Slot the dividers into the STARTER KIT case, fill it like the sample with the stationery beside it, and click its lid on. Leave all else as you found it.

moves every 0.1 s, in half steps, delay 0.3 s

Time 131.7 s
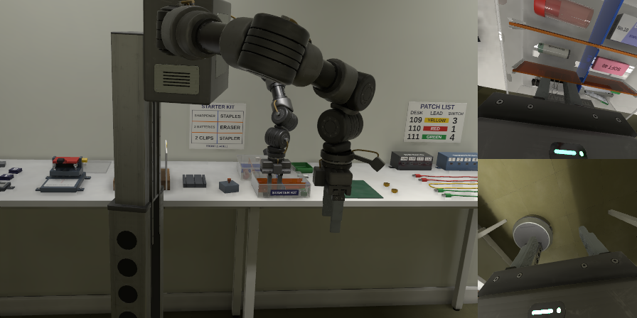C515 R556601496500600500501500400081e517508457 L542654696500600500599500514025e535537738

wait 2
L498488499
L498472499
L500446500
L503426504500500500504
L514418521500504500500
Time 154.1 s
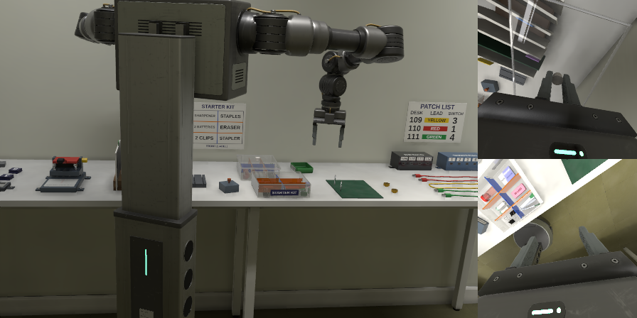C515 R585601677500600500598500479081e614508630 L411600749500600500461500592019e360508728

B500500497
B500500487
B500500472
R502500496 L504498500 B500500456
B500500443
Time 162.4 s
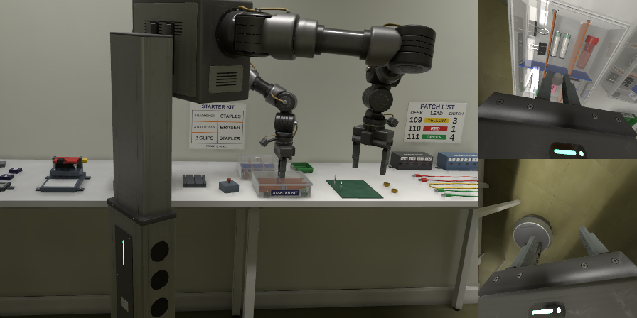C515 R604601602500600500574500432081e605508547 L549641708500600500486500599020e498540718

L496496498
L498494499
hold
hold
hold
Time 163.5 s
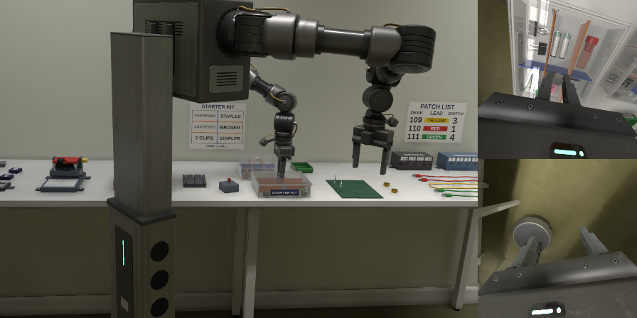C515 R604601603500600500574500433081e605508547 L548641708500600500486500599020e498540718

hold
hold
hold
L499500502
L499488502
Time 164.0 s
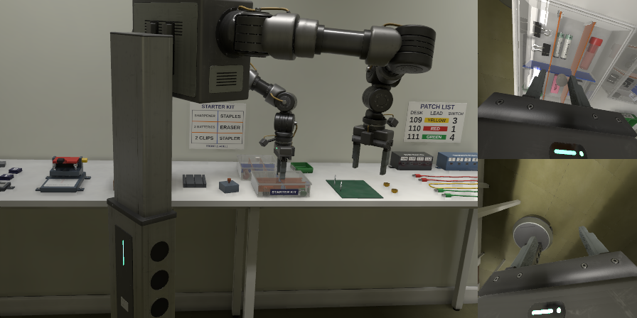C515 R604601603500600500574500432081e605508547 L548641707500600500486500599044e498540718

L499470502
L501440498
L501414494500500500512
L503396477e504438527
L505394457500500500529e515428515
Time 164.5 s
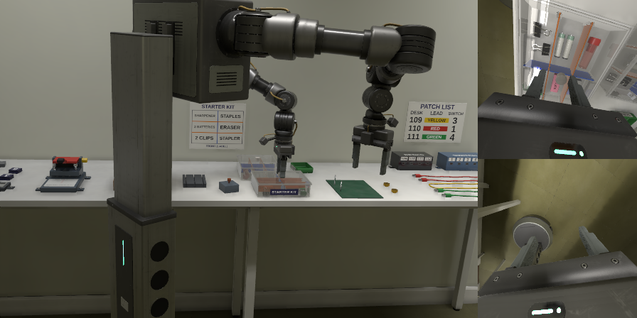C515 R604601603500600500574500433081e605508547 L548639708500600500486500599045e497539720

L507406433e530422496
L508426422499500502514e537430479
L507450433e532450474
L505468457e522464480
L501486482
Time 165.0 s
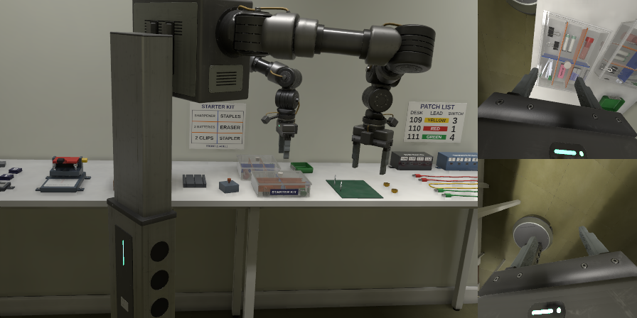C515 R604601603500600500574500433081e605508547 L549616700501600500485500599074e499524725

L498494495
hold
hold
hold
hold
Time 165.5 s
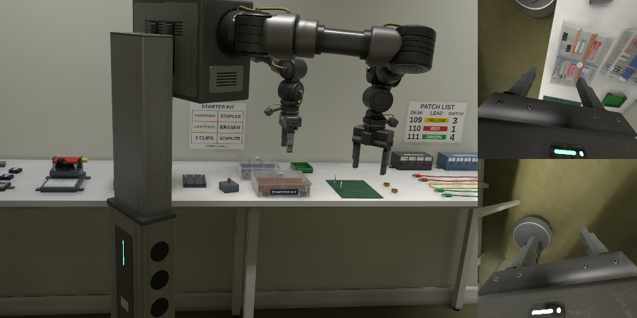C515 R604601603500600500574500433081e605508547 L550609690500600500485500599079e504516721

hold
hold
hold
L500500500
hold
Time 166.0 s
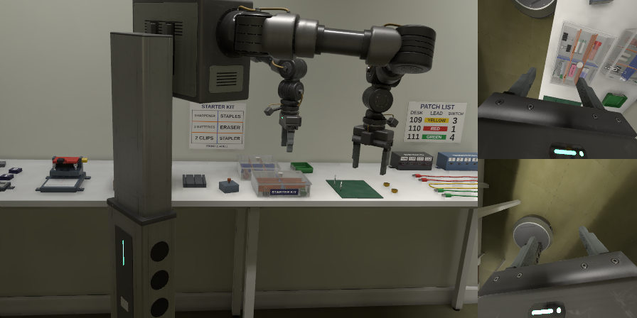C515 R604601603500600500574500433081e605508547 L550608690500600500485500599079e504516721

hold
hold
hold
hold
hold
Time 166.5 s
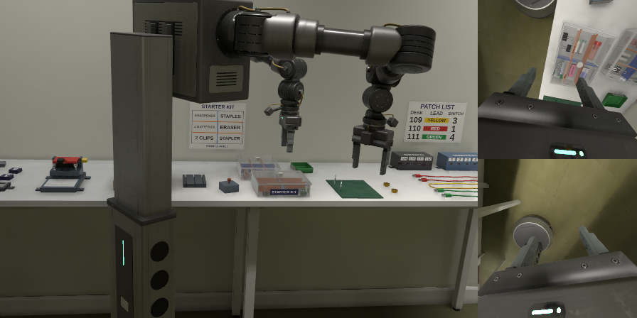C515 R604601603500600500574500432081e605508547 L550609690500600500485500599079e504516721

hold
hold
hold
hold
hold
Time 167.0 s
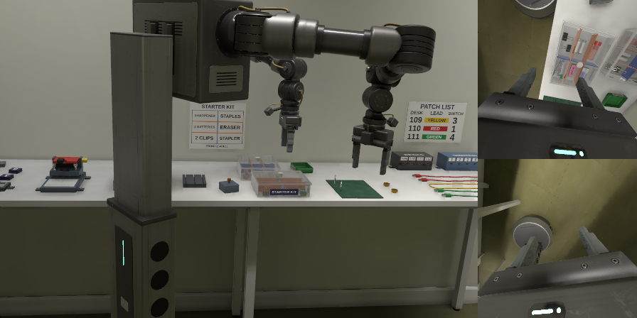C515 R604601603500600500574500432081e605508547 L550609690500600500485500599079e504516721

done
